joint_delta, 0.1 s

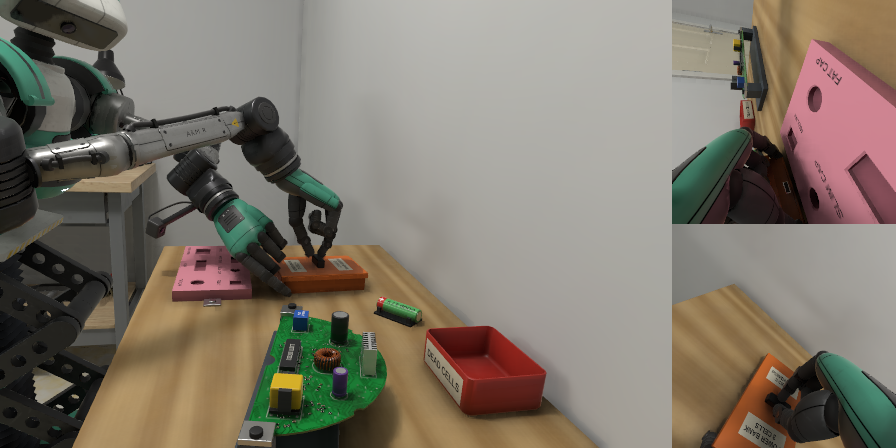R joints 73 67 -55 115 59 -71 38, 559 -246 857, -1 0 -100, 99 14 -1, 0, tips 15 44 122, 16 64 125, 6 45 64, -10 42 57, -22 41 52. L joints 89 -6 -92 86 27 -59 10, 503 -258 811, 66 9 -74, -13 99 0, 57, tips 13 4 125, 13 -91 126, 6 -45 63, -10 -43 56, -21 -41 51. Torso joints 151. Base. Camera 437 -944 1071, 22 95 -23, 98 -21 6

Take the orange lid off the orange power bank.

R500499499499501500499500t502516493i503483494m501500502r500500501l501499501 L498501499498499503501485t504459500i504540494m500500500r500500500l500500500 B500500500
